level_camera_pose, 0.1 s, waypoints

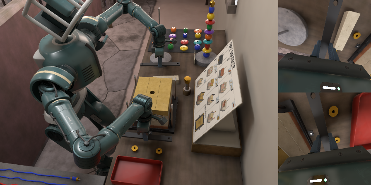R -46 909 700, 0 100 0, -19 0 -98, 26. L 48 878 1200, 0 100 0, -9 0 -100, 26. Base. Camera 955, -6 68 73, 100 9 0
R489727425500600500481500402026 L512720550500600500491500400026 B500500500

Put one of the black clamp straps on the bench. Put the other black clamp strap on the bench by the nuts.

R489732425500600500481500402010 L512727550501600500490501401010
